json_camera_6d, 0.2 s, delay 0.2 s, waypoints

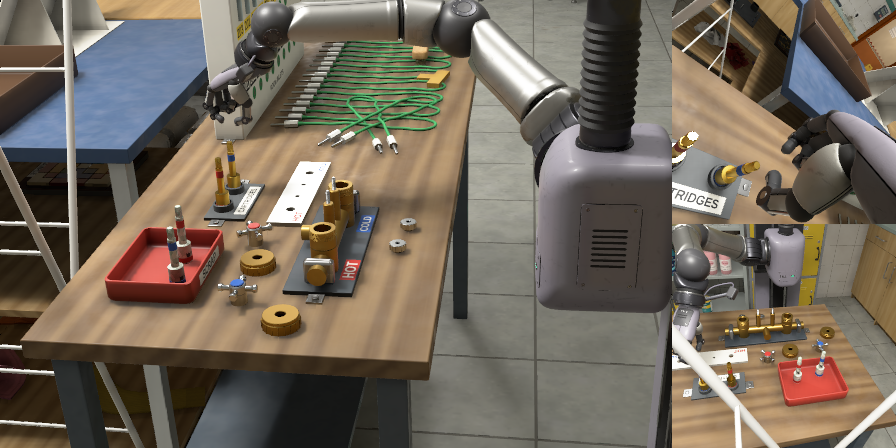R -177 -167 1639, 6 89 44, -86 -18 48, 12, tips 14 22 91, 15 57 92, 5 37 63, -8 34 56. Base. Camera 1495, -6 -89 -44
{"arm": {"position": [-0.177, -0.167, 1.639], "rotation": [-0.509, 0.410, -0.757, -0.859, -0.180, 0.479], "gripper": 0.012, "thumb": [0.014, 0.022, 0.091], "index": [0.015, 0.057, 0.092], "middle": [0.005, 0.037, 0.063], "ring": [-0.008, 0.034, 0.056]}, "base": [0.000, 0.000, 0.000]}

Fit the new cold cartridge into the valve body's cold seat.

{"arm": {"position": [-0.181, -0.155, 1.650], "rotation": [-0.505, 0.408, -0.761, -0.861, -0.180, 0.475], "gripper": 0.013, "thumb": [0.014, 0.022, 0.091], "index": [0.015, 0.057, 0.092], "middle": [0.005, 0.037, 0.061], "ring": [-0.008, 0.034, 0.056]}, "base": [0.000, 0.000, 0.000]}
